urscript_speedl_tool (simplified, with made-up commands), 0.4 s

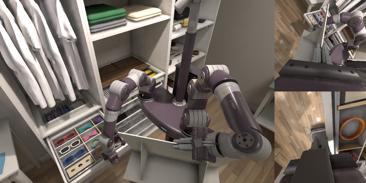R -187 940 494, 0 100 2, -63 -2 78, 13. L 125 499 316, -63 65 42, 18 -41 90, 7. Base. Camera 959, -2 63 78, 100 4 0

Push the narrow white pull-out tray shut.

right: speedl(in_tool([-0.001, 0.145, 0.009, -0.18, 0.01, 0.00]), a=5)
right: rq_move(218)
left: speedl(in_tool([-0.002, 0.000, -0.002, 0.00, 0.00, 0.00]), a=5)
left: rq_move(255)
set_base([0.000, 0.000, 0.000])
